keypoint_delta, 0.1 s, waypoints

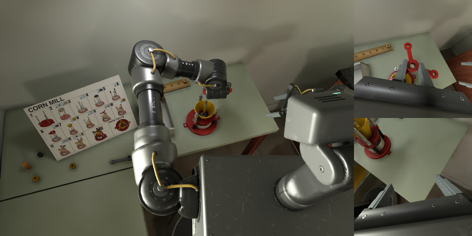R 502 992 641, -53 79 31, 51 0 86, 108. L 196 841 662, 18 71 68, 97 0 -26, 29. Base. Camera 1128, 2 87 50, 100 -2 0

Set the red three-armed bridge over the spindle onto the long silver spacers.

R501500500500500499499499499 L500499499492501503510501498 B500500517
